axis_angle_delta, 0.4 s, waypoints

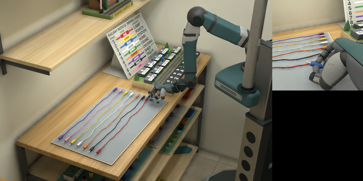R 366 410 857, -5 75 -66, 100 8 2, 1, tips 18 34 106, 19 56 107, 7 43 67. Base. Camera -1199 1541 2102, 71 -47 -52, -55 -84 0

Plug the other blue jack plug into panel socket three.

position: 2.1 -3.8 7.6; rotation: -0.62 -0.68 0.39 24.7; gripper: 0.0; thumb: 0.1 0.4 -0.2; index: 0.0 -0.4 -0.1; middle: 0.0 0.1 -0.4
base: 0.0 0.0 0.0
